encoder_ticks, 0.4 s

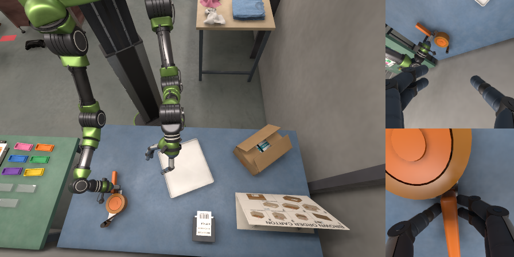R joints 35 28 59 39 -94 81, 565 -475 813, 0 0 -100, -44 -90 0, 21, tips 0 -20 145, 12 18 147, -12 18 147. L joints -24 45 85 5 -80 -124, 693 -156 1189, 5 -68 -73, 97 20 -12, 67, tips 0 42 146, 12 -42 147, -12 -42 147. Torso joints 663. Base. Camera 929 -105 1910, -37 20 -91, 53 85 -3
2447,2369,2720,2497,982,2972,21,0,-20,145,12,18,147,-12,18,147,1774,2566,3015,2108,1138,635,67,0,42,146,12,-42,147,-12,-42,147,663,0,0,2048

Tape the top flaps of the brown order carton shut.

2449,2388,2701,2477,949,2945,2,0,-2,137,12,4,141,-12,4,141,1774,2565,3015,2108,1138,635,67,0,43,146,12,-42,147,-12,-42,147,663,0,0,2048
